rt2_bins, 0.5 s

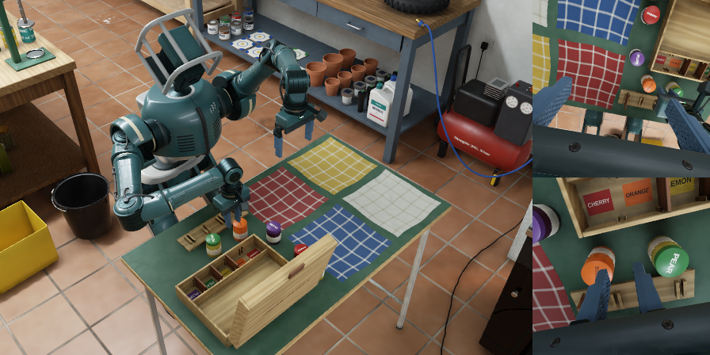R 408 -102 115, -1 0 -100, 0 -100 0, 28. L 499 68 381, 0 0 -100, 0 -100 0, 110. Base. Camera 1367 -840 1333, -56 51 -65, 68 73 0

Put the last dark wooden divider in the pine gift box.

0 80 172 129 128 128 128 190 128 128 128 128 128 128 0 128 128 128
